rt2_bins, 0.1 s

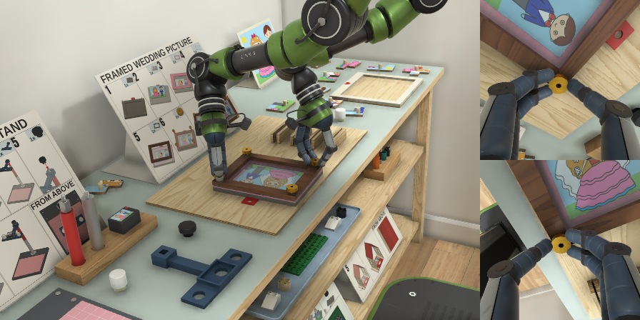R 341 106 53, 1 -1 -100, 95 -30 1, 16, tips 0 -18 145, 12 15 146, -12 15 146. L 522 250 53, 0 -2 -100, -55 84 -1, 16, tips 0 17 145, 12 -16 146, -12 -16 146. Base. Camera -168 1282 684, 47 -77 -44, -87 -49 -8

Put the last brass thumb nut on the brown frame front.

0 128 128 128 128 128 85 254 128 128 128 128 128 128 128 128 128 128 128 128 127 127 85 253 128 128 128 128 128 128 128 128 128 128 128 128
